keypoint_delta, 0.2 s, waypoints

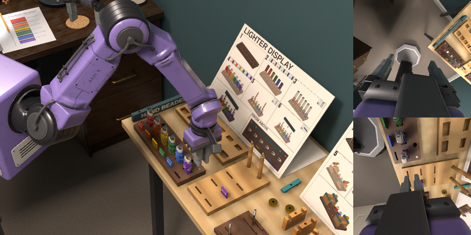R 69 1111 993, -1 100 1, 86 0 51, 14. L -275 901 1372, 0 100 0, 86 0 -51, 94. Base. Camera 1225, 0 69 72, 100 0 0

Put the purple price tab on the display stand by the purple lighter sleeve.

R556523459502501498502500498 L499500500 B500500500
